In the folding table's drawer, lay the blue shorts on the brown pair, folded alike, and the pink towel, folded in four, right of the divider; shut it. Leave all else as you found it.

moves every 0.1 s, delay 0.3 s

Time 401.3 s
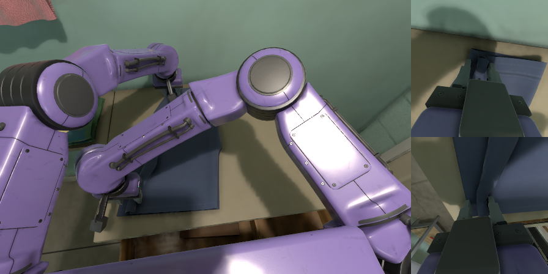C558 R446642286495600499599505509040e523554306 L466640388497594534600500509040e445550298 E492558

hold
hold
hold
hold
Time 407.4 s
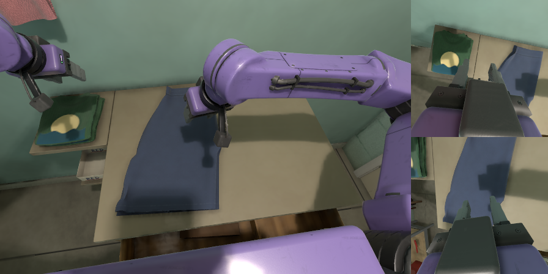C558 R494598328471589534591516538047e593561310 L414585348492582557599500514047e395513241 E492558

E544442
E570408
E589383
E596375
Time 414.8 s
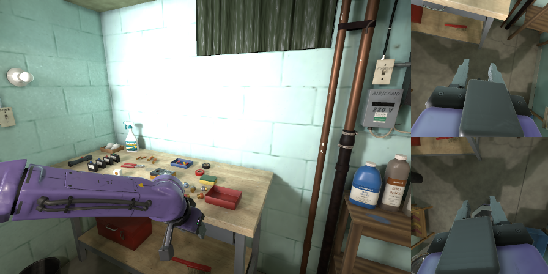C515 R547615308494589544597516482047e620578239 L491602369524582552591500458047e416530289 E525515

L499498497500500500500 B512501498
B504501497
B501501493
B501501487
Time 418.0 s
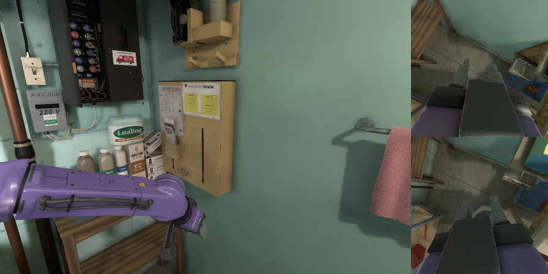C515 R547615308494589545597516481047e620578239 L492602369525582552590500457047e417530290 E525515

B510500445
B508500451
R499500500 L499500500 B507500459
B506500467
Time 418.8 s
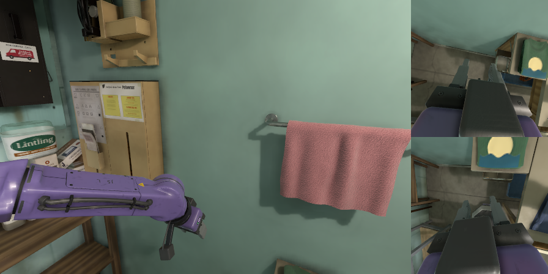C515 R547615308494589545597516481047e620578239 L492602369525582552590500457047e416530290 E525515

hold
hold
hold
R500500500
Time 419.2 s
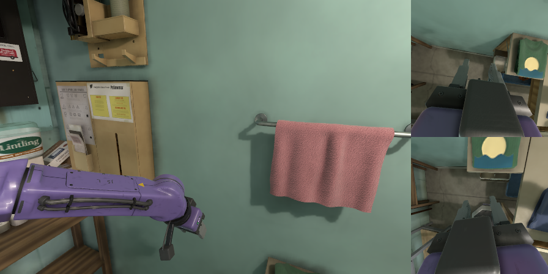C515 R547615309494589545597516482047e620578239 L491602369524582552591500458047e417530290 E525515

hold
hold
R500499500 L500499500 B500500500
R500495500e500496500 L500495500e500495500
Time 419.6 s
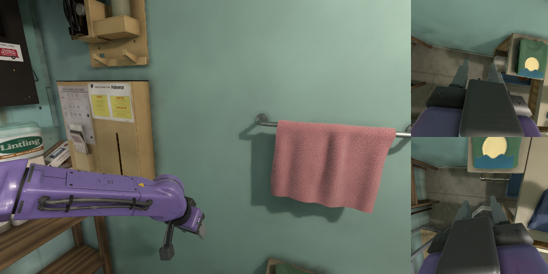C515 R547615309494589544597516482047e620578239 L491602369524582552591500458047e417530290 E525515

R500489500e500489500 L500489500e500489500
R500481500e500481500 L500481500e500481500
R500474499e500474500 L500474499e499476499
R500469499e500471500 L500468499e499473499
R500468500e500470500 L500468500e499472499
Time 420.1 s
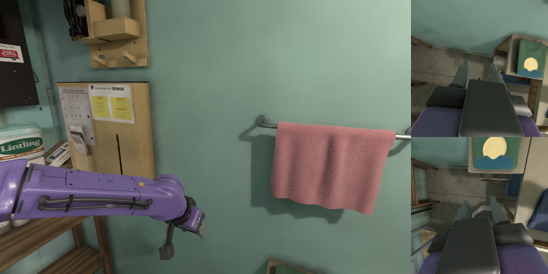C515 R547615309494589544597516482047e620577239 L491602369524582552591500458047e417530290 E525515

R500470500e500471500 L500470500e500472499
R500472500e500472500 L500473500e500473500
R500474500e500474500 L500474500e500473500
R500474500e500473500 L500474500e500473500
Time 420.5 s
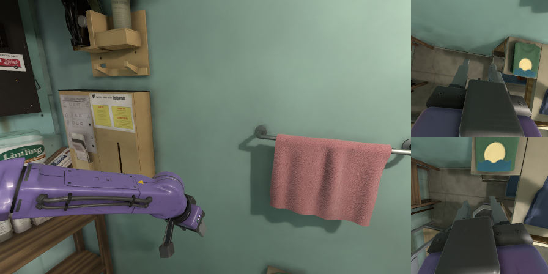C515 R547613309494589545597516482047e620577239 L491600369524582552591500458047e416530290 E525515

R500473500e500473500 L500473500e500473500
R500473500e500473500 L500473500e500473500
R500474500e500474500 L500474500e500473500
R500475500e500474500 L500474500e500474500
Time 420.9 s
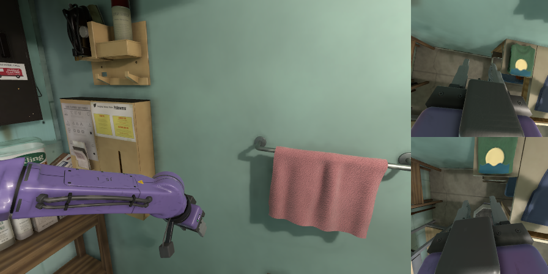C515 R547613309494589544597516482047e620577239 L491600369524582552591500458047e416530290 E525515

R500477500e500476500 L500477500e501474501
R500482500e501480500 L500482500e501476502
hold
hold
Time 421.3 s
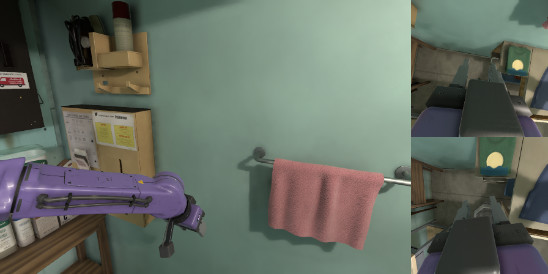C515 R547614309494589544597516482047e620578239 L491601369524582552591500458047e416531290 E525515

hold
R500499500 L500499500
hold
hold
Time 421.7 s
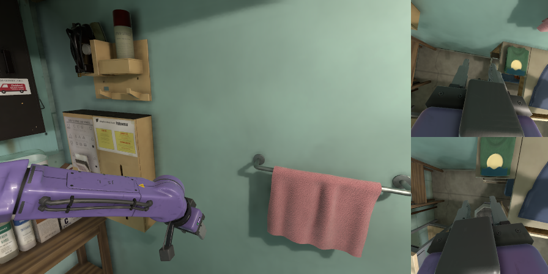C515 R547615309494589544597516482047e620578240 L491602369524582552591500458047e417530290 E525515

E498500
E483506
E456517
E426529
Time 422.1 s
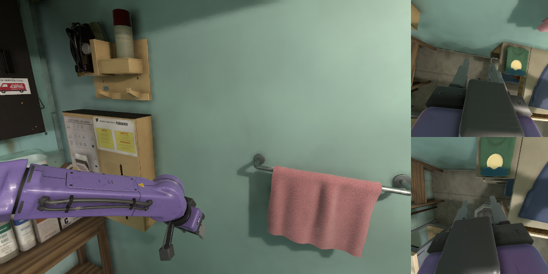C515 R547615309494589544597516482047e620578240 L491602369524582552591500458047e417530290 E525515

E410536
E417534
E444523
hold
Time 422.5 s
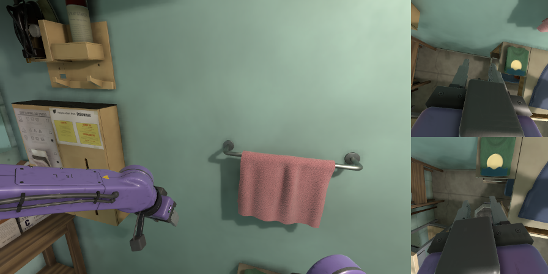C521 R526613318484589542599516505047e613576268 L457600363511582556598500481047e404528269 E511520

hold
hold
hold
hold
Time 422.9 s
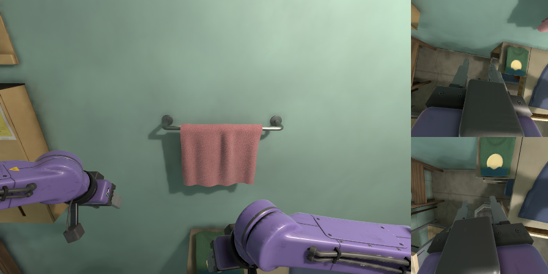C525 R508611321476589538596516524047e603574289 L432598353500582557600500500047e397526250 E500525

hold
R505488509502495496500 L508491504500505504500
R510476519504490492500 L516483508501511508500
R515466526505486488500 L522476511501515511500
R516465528505485487503e495488501 L523475512501516512503
R516465528506485487500 L523474512501516512500
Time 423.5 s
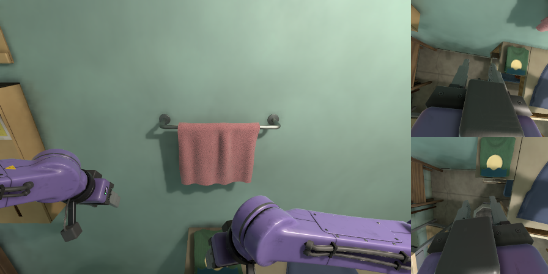C525 R509607324477589539595511529047e603572289 L434595354500582557600504495047e398525251 E500525

R515465528506485488500 L523474511501516512500
R514465528506485488500 L523474511501516512500
R514464528506485488500e492491503 L523474511501516512500
R515465528506485487500 L523474512501515512500
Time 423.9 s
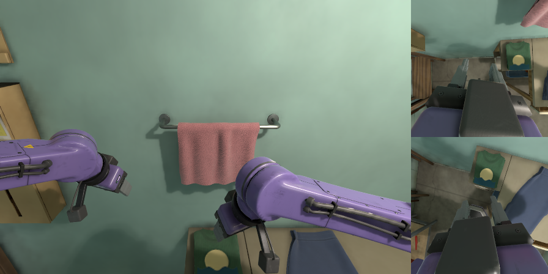C525 R514595334484590541588495547050e601567289 L442586358499581558595518476050e402524254 E500525

R516465528506485487500 L523474512501515512500
R515465528506485487500 L523475512501516512500
R515464528507485488500 L522475511501516512500e511501514
R514464528507485488500e489493504 L522474511501516512500
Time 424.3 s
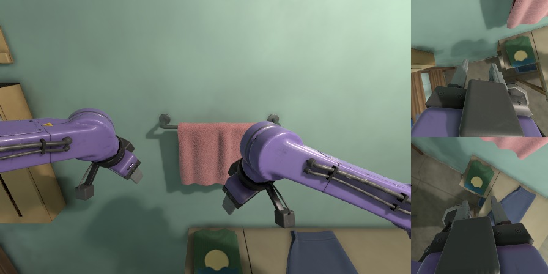C525 R519583343489589544576479561050e598564290 L450577362498580559585532459050e407523258 E500525

R514465528506486488503e487494505 L522474512501516512500
R514468529506486487500e485495506 L523475512501516512500
R514470531506486487500e483495507 L524476513502516512500
R512474534507485487500e483499508 L524478514502516512500
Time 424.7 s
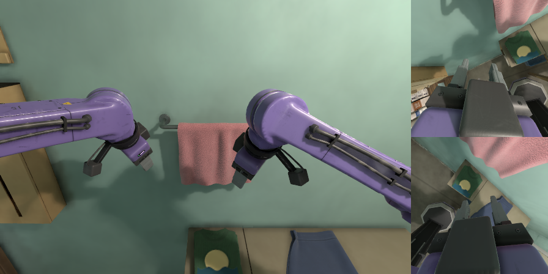C525 R524571353494587549560464572053e594561292 L457568366498580560570544444050e411524264 E500525

R511478536506485488500e481501509 L524480516501516511500
R510482537506485488500e481503509 L524483518501515511500
R510484539506485488500e480502508 L525486521501515512500
R509484540507485488500e479501508 L526488523502516512500
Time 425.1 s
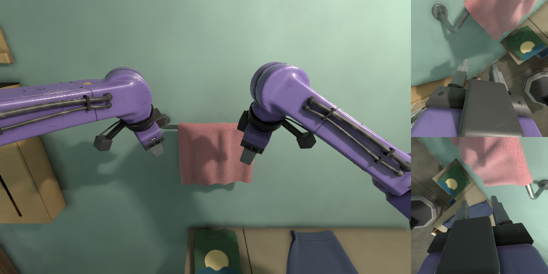C525 R529561365498584554539451578053e588560294 L466560371498579562551554433050e418524269 E500525

R509484540507485488500e478499507 L527489523501516512500
R509484539507485487500e477497506 L526489523501516512500
R508485537507486488500e477495504 L526489522501516512500
R505489526505490492500 L526489522502516512500
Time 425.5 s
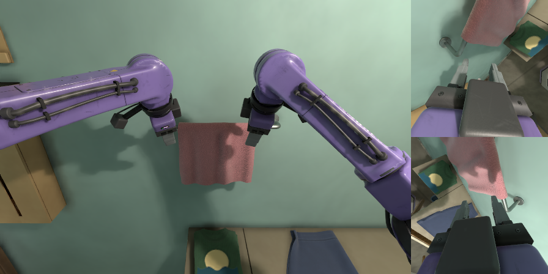C525 R532555378499580559517442579053e580560297 L475556378499578563529560426050e427528277 E500525

R502494513503495496500 L524489521502515511500
L517492515502510507500
L509496507
L502498502501501501500
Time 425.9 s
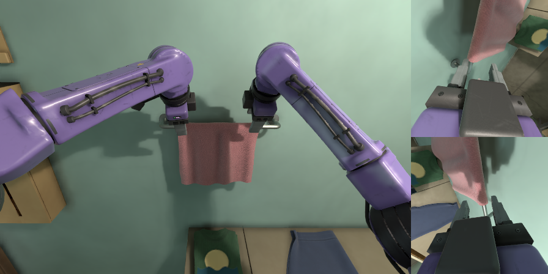C525 R534551388500577563500437577053e574558298 L484552386500577563505563423050e440534284 E500525

L499499500
hold
hold
hold
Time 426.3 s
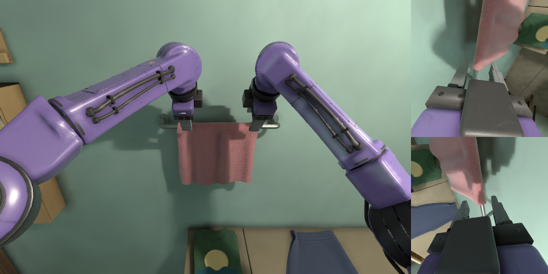C525 R534551388500577564500436577053e574558298 L486551388500577564500564423050e443536286 E500525

R501506506500500500497 L501506505
R500512511 L500512510500500500497
R499517515500500500497 L500518515
R499518517 L500519517
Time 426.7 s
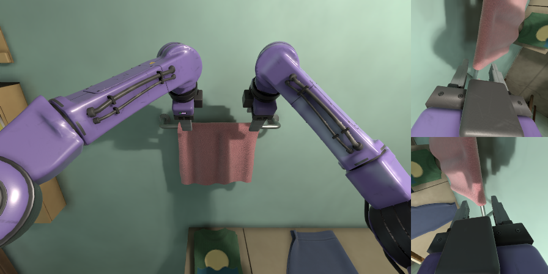C525 R534551389500577564500436577050e574558298 L486551389500577564500564423050e443536286 E500525

R500518517501500500497 L500519517500500500497
R500517515 L500516515
R500512509 L500511509
R500505504500500500500 L500505504
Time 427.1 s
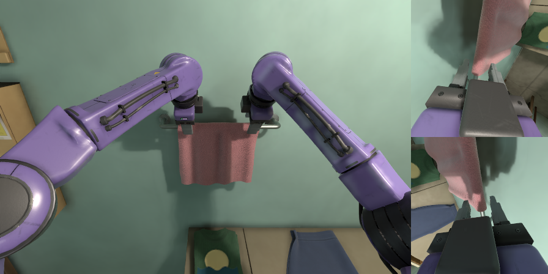C525 R534558395500577564500436577044e572560299 L486558394500577564500564423044e446540289 E500525

hold
R500499499500500500497 L500500499500500500497
hold
R500500500500500500497 L500500500500500500497
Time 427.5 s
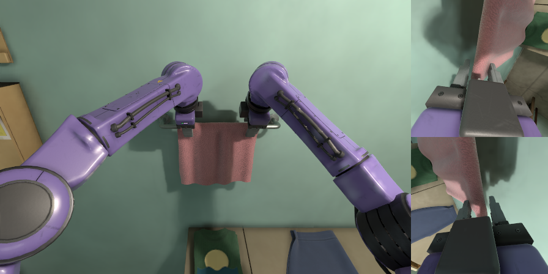C525 R534561397500577564500436577044e571561299 L486561396500577564500564423044e448543290 E500525

hold
R500500500500500500497 L500500500500500500497
hold
R500499499500500500497 L500499499500500500497
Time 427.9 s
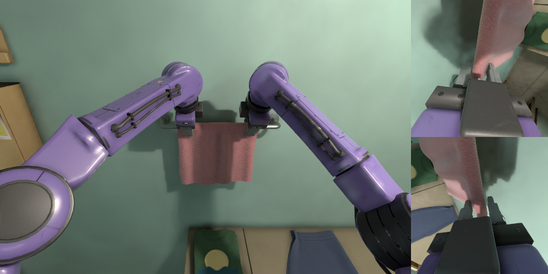C525 R534561397500577564500436577038e571561299 L486561396500577564500564423038e448543291 E500525

hold
R500500500500500500497 L500499500500500500497
L500500500
R500500500500500500497 L500500500500500500497
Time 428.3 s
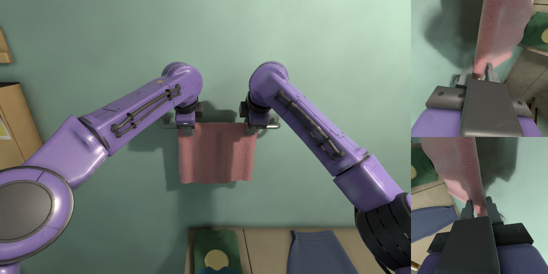C525 R534560397500577564500436577032e571561299 L486560396500577564500564423032e448543291 E500525

hold
R500500499500500500497 L500500500500500500497
hold
R500500500500500500497 L500501499500500500497
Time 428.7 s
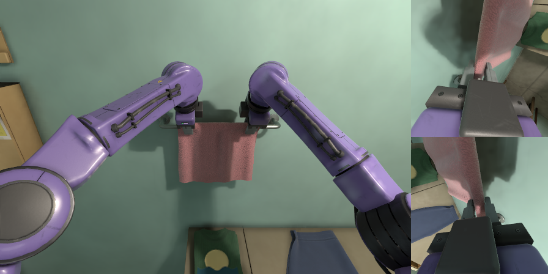C525 R534560397500577564500436577026e571561299 L486560396500577564500564423026e448543290 E500525

hold
R500500499500500500497 L500501499500500500497
hold
hold
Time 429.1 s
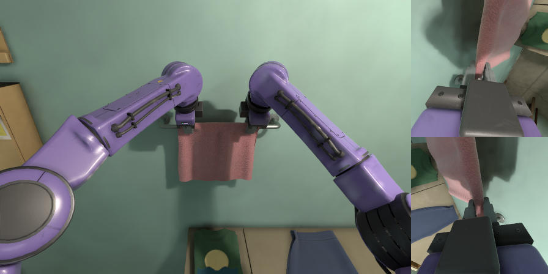C525 R534560397500577564500436577021e571561299 L486560397500576564500564424022e448543290 E500525

hold
hold
hold
hold
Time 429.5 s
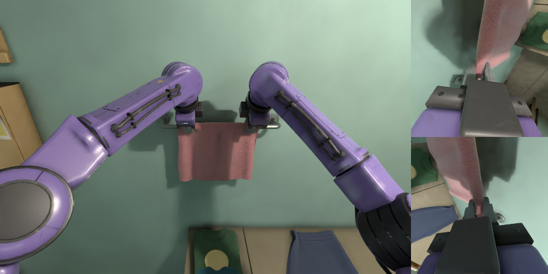C525 R534560397500576564499436576020e572561299 L486560397500576565500565424020e448543290 E500525

hold
R500499499 L500500498
R500497498 L500498497
R500496497 L500497496
R500495496 L500496495
R500494495e500502501 L500495494
R500493494 L500494493
R500493494 L500494493
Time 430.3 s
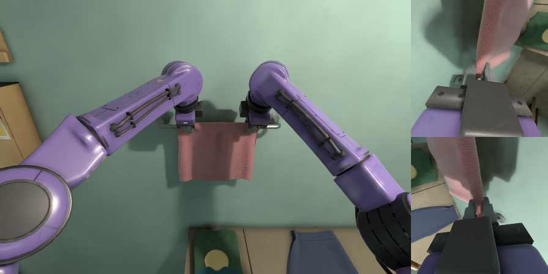C525 R534560396500577564500436577020e572561298 L486560396500577564500564423020e447542289 E500525

R500493494 L499495494
R500493494 L499495494
R500493493 L499494494
R499493494 L500494493
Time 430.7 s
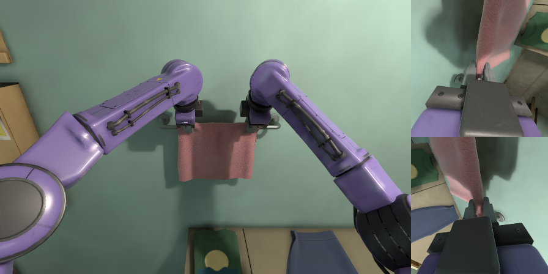C525 R534560395500577564500436577021e572562299 L486559395500577564500564423020e446541289 E500525

R499494495 L500494494500500500497
R499497498500500500497 L500497496
R500498498 L500497499500500500497
R500497497 L500496498
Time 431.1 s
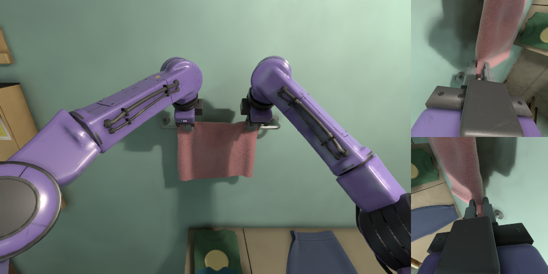C525 R534557394500577564500436577018e572561300 L486557394500576564500564424017e446540289 E500525

R500495495500500500497 L500495496500500500497
L500495495
R500497497 L499497496500500500497
hold
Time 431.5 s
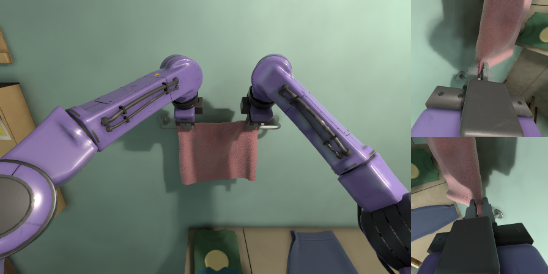C525 R534556393500577564500436577015e573560299 L486556393500577564500564423011e445539288 E500525

L500501500500500500497
L500501501
hold
hold
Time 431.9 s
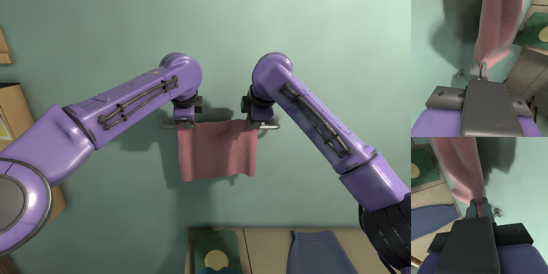C525 R534556392500577564500436577015e573560299 L486556392500576564500564424005e445538288 E500525

hold
R499500500 L500501501500500500507
hold
L500500500500500500507
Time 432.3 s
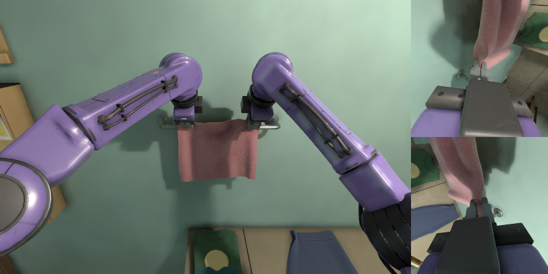C525 R534556392500577564500436577015e573560299 L486556392500576565500565424005e445538288 E500525

hold
hold
hold
hold
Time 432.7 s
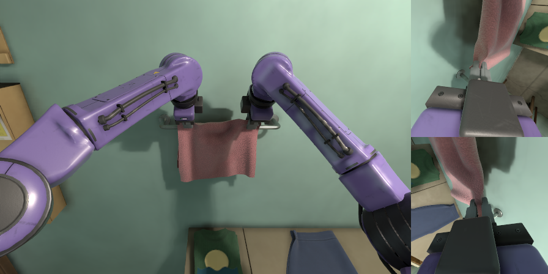C525 R534556392500577564500436577015e573560299 L486556392500576565500565424006e445538288 E500525

hold
hold
hold
hold
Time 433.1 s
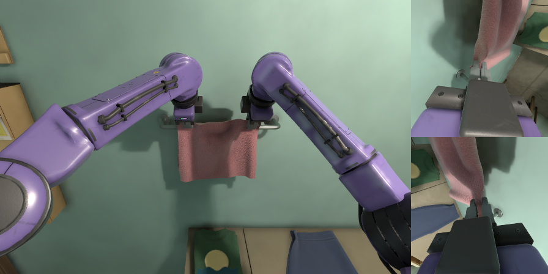C525 R534556392500577564500436577015e573560299 L486556392500576565500565424006e445538288 E500525

hold
hold
hold
hold
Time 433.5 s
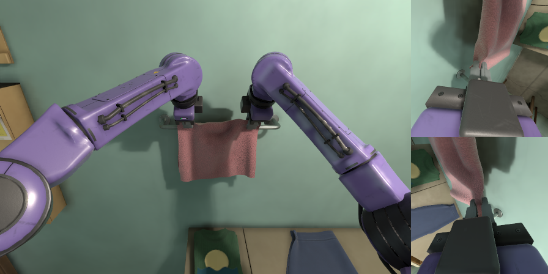C525 R534556392500577564500436577015e573560299 L486556392500576565500565424006e445538288 E500525

hold
hold
hold
hold
